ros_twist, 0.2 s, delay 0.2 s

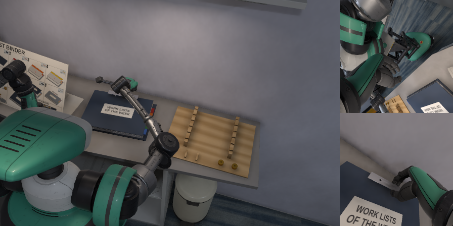R 652 -11 919, 6 6 -100, 100 1 6, 17, tips 15 30 125, 24 61 126, 6 62 125, -10 43 56, -22 42 51. L 300 167 1099, 38 -43 -82, 91 2 41, 12, tips 15 -33 124, 21 -60 125, 4 -60 125, -12 -61 122, -27 -63 109. Base. Camera -311 -416 2050, 62 12 -77, 24 -97 5

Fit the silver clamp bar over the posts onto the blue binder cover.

right_twist: {linear: {x: 0.001, y: -0.001, z: -0.013}, angular: {x: 0.00, y: 0.00, z: 0.00}}
right_gripper: {position: 0.002}
right_thumb: {thumb_x: 0.000, thumb_y: 0.000, thumb_z: 0.000}
right_index: {index_x: 0.000, index_y: 0.000, index_z: 0.000}
right_middle: {middle_x: 0.000, middle_y: 0.000, middle_z: 0.000}
right_ring: {ring_x: 0.000, ring_y: 0.000, ring_z: 0.000}
right_little: {little_x: 0.000, little_y: 0.000, little_z: 0.000}
left_twist: {linear: {x: 0.000, y: 0.000, z: 0.000}, angular: {x: 0.00, y: 0.00, z: 0.00}}
left_gripper: {position: 0.012}
left_thumb: {thumb_x: 0.000, thumb_y: 0.000, thumb_z: 0.000}
left_index: {index_x: 0.000, index_y: 0.000, index_z: 0.000}
left_middle: {middle_x: 0.000, middle_y: 0.000, middle_z: 0.000}
left_ring: {ring_x: 0.000, ring_y: 0.000, ring_z: 0.000}
left_little: {little_x: 0.000, little_y: 0.000, little_z: 0.000}
cmd_vel: {linear: {x: 0.000, y: 0.000}, angular: {z: 0.00}}
